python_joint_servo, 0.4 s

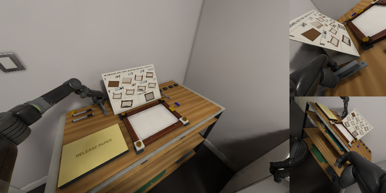R joints 89 112 -85 117 123 -65 -60, 287 -432 115, 2 0 -100, 55 84 1, 30, tips 15 24 124, 23 69 126, 6 69 125, -10 40 66, -22 39 59. L joints 87 54 -81 57 109 -60 -44, 621 410 77, 1 0 -100, -78 63 -1, 0, tips 15 -37 124, 24 -51 126, 6 -53 124, -10 -42 56, -22 -42 51. Torso joints 230. Base. Head 8 30. Camera 133 12 533, 80 12 -58, 14 -99 -1
right.servo_j([1.555, 1.958, -1.483, 2.041, 2.151, -1.140, -1.045])
right.gripper.move(0.030)
right.move_thumb(0.015, 0.024, 0.124)
right.move_index(0.023, 0.069, 0.126)
right.move_middle(0.006, 0.069, 0.125)
right.move_ring(-0.010, 0.040, 0.066)
right.move_little(-0.022, 0.039, 0.059)
left.servo_j([1.527, 0.948, -1.416, 0.987, 1.911, -1.049, -0.765])
left.gripper.move(0.000)
left.move_thumb(0.015, -0.037, 0.124)
left.move_index(0.024, -0.051, 0.126)
left.move_middle(0.006, -0.053, 0.124)
left.move_ring(-0.010, -0.042, 0.056)
left.move_little(-0.022, -0.042, 0.051)
torso.move(0.230)
base.move(0.000, 0.000, 0.000)
head.move(0.141, 0.523)

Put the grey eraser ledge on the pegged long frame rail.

right.servo_j([1.555, 1.958, -1.484, 2.040, 2.151, -1.139, -1.046])
right.move_little(-0.021, 0.039, 0.059)
left.servo_j([1.572, 1.189, -1.482, 1.544, 1.691, -0.932, -0.274])
left.move_thumb(0.021, -0.075, 0.102)
left.move_index(0.018, -0.030, 0.114)
left.move_middle(0.004, -0.035, 0.113)
left.move_ring(-0.011, -0.043, 0.056)
base.move(0.000, 0.000, -0.001)
head.move(0.139, 0.523)
